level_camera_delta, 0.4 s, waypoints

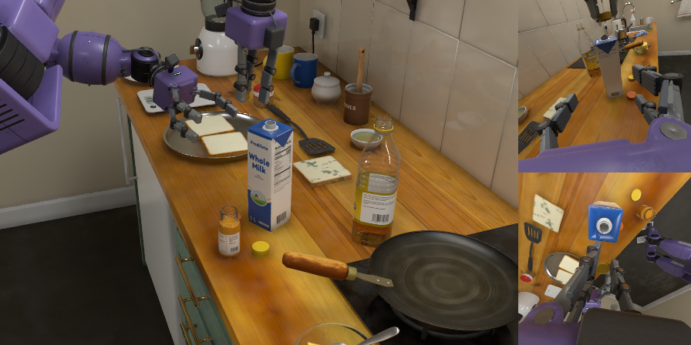R -19 472 1170, -11 99 10, -74 -2 -67, 24. L -97 589 1284, 70 27 -65, -68 0 -73, 104. Camera 763, 0 49 87, 100 0 0

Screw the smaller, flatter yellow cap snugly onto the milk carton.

R574515447505490502476 L556510424500500500500
